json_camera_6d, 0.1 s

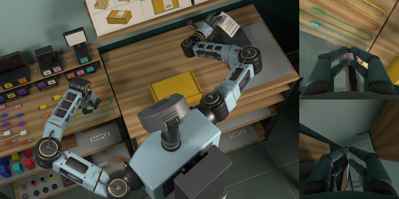R 317 -395 1869, 61 -72 33, 12 -32 -94, 0, tips 18 -7 130, 19 7 130, -19 5 131, -19 -8 131. L -265 31 1762, 5 37 93, 75 -63 21, 5, tips 19 10 131, 19 -11 131, -19 -11 131, -19 10 131. Base. Camera 2504, -8 -47 -88
{"right": {"position": [0.317, -0.395, 1.869], "rotation": [-0.782, -0.612, 0.114, 0.117, -0.324, -0.939], "gripper": 0.000, "thumb": [0.018, -0.007, 0.130], "index": [0.019, 0.007, 0.130], "middle": [-0.019, 0.005, 0.131], "ring": [-0.019, -0.008, 0.131]}, "left": {"position": [-0.265, 0.031, 1.762], "rotation": [-0.664, -0.680, 0.311, 0.746, -0.632, 0.212], "gripper": 0.005, "thumb": [0.019, 0.010, 0.131], "index": [0.019, -0.011, 0.131], "middle": [-0.019, -0.011, 0.131], "ring": [-0.019, 0.010, 0.131]}, "base": [0.000, 0.000, 0.000]}

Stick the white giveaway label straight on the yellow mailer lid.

{"right": {"position": [0.289, -0.394, 1.873], "rotation": [-0.797, -0.594, 0.107, 0.121, -0.330, -0.936], "gripper": 0.000, "thumb": [0.018, -0.005, 0.130], "index": [0.019, 0.004, 0.129], "middle": [-0.019, 0.001, 0.129], "ring": [-0.019, -0.005, 0.129]}, "left": {"position": [-0.265, 0.030, 1.762], "rotation": [-0.664, -0.680, 0.312, 0.746, -0.631, 0.213], "gripper": 0.004, "thumb": [0.019, 0.010, 0.130], "index": [0.019, -0.011, 0.131], "middle": [-0.019, -0.011, 0.131], "ring": [-0.019, 0.011, 0.131]}, "base": [-0.001, -0.007, -0.019]}
